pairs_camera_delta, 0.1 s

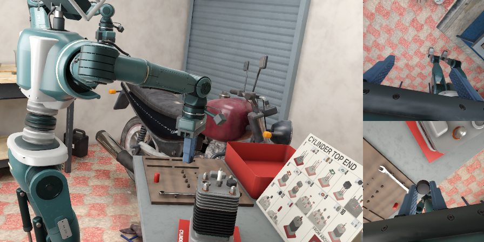R 21 102 1123, -11 96 27, -35 21 -91, 26. L -359 -299 1807, -11 96 26, 56 28 -78, 110. Base. Camera 592, 12 -96 -26

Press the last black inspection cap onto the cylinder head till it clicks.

R: position x=+19 y=-4 z=-53 rotation rx=-1.6 ry=+10.0 rz=+3.0 grip=-26 | L: position x=+0 y=+0 z=+0 | base forward=+0 left=+0 turn_left=+0.0
